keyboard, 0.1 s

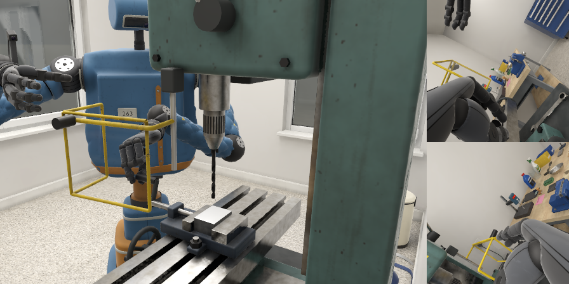R -346 83 760, 98 12 -13, -14 14 -98, 96, tips 17 -13 122, 29 106 124, 6 107 125, -18 107 121. L -185 313 811, 16 80 -58, 48 45 75, 1, tips 16 -32 124, 24 -54 125, 6 -45 64, -14 -43 57. Camera 1356, 0 26 96, 100 -1 0

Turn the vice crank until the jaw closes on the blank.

L> a5 r10 w9 z28 thumb 1 8 0 index 1 -8 -3 ring 0 0 2
